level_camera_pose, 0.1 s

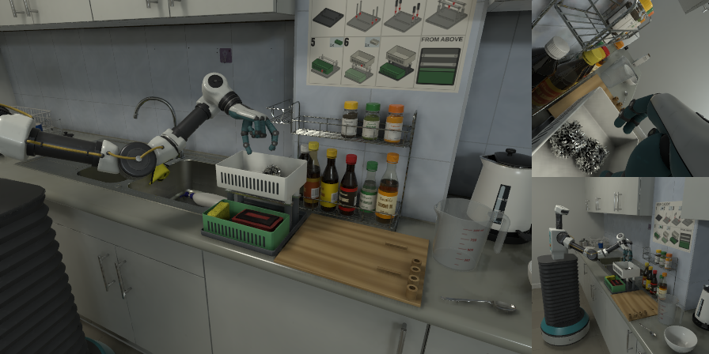R -19 295 935, 15 93 -32, 94 -24 -25, 56, tips 15 12 125, 24 82 125, 7 82 125, -10 40 66, -22 39 60. Base. Camera 1376, 0 38 92, 100 1 0
R495574484515593468594476475056t500500500i500500500m500500500r500500500l500500500 B500500500

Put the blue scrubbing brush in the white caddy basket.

R495574484515593467594476475056t501499499i500501500 B501500525
